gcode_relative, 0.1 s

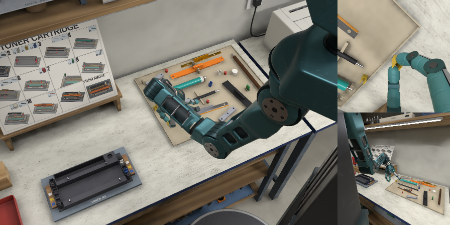R 444 -137 89, 2 -1 -100, 36 93 0, 84, tips 0 -123 126, 12 7 153, -12 7 152. Base. Camera 36 581 1252, 30 -51 -80, -85 -53 3

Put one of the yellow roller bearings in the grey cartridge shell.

G91 G1 X12.8 Y13.5 Z0.9 A-0.5 B-0.8 C6.3 S68.5
